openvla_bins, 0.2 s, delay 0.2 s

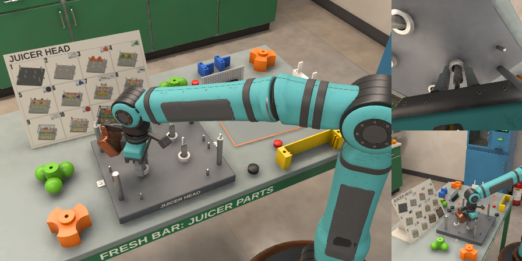R -154 105 1111, 1 73 68, -18 67 -72, 32. Base. Camera 884, -1 -73 -68

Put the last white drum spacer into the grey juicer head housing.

128 128 128 128 128 128 46 128 128 128
